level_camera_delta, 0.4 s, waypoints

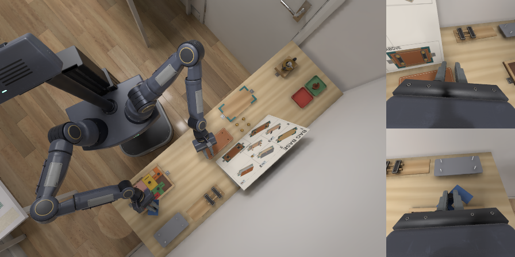R -192 1178 -309, 52 65 -56, -73 -1 -69, 12. L 94 1143 -27, 31 67 -68, -91 0 -42, 21. Base. Camera 1256, 1 100 10, 100 -1 0

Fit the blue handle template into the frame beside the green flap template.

R524502570500447499488 L500500500 B500500500
